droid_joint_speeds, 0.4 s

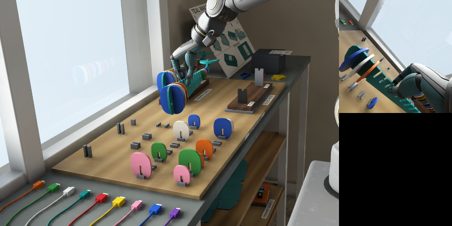R joints 39 9 15 102 19 36 -37, 504 -153 150, 0 -3 -100, 100 0 0, 0, tips 12 32 104, 14 45 106, 6 38 53. Torso joints 517. Base. Camera 52 847 457, 42 -84 -34, -90 -43 -6

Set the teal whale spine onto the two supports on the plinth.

[0.16, 0.51, -0.10, -0.72, 0.01, 0.29, -0.25, 1.00, 0.000, 0.000, 0.000, 0.000, 0.000, 0.000, 0.000, 0.000, 0.000, 0.000, 0.000, 0.000, 0.000]
